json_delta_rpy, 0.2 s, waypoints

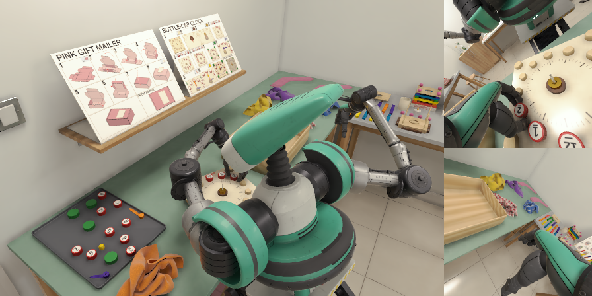R 223 -587 207, 1 2 -100, 65 -76 -1, 96, tips 15 -12 123, 21 106 124, 4 106 125, -13 107 122, -28 104 102. L 437 -175 48, 0 0 -100, 97 26 0, 35, tips 15 -21 124, 24 -72 126, 6 -71 125, -10 -41 60, -22 -40 54. Base. Camera -239 528 824, 61 -57 -55, -68 -73 1

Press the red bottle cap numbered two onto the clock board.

{"right": {"position": {"x": -0.7, "y": 0.3, "z": 0.9}, "thumb": {"thumb_x": -0.1, "thumb_y": 0.0, "thumb_z": 0.0}}, "left": {"position": {"x": 0.0, "y": 0.0, "z": 12.0}, "rotation": {"roll": 0.1, "pitch": 0.0, "yaw": -0.1}, "grip": 0.34, "thumb": {"thumb_x": 0.6, "thumb_y": -4.1, "thumb_z": 0.0}, "index": {"index_x": -0.7, "index_y": 0.9, "index_z": 0.0}, "middle": {"middle_x": 0.0, "middle_y": 0.8, "middle_z": 0.0}, "ring": {"ring_x": 0.0, "ring_y": 0.8, "ring_z": 6.0}, "little": {"little_x": 0.8, "little_y": 0.6, "little_z": 4.8}}, "base": {"forward": 0.4, "left": 0.3, "turn_left": 0.0}}
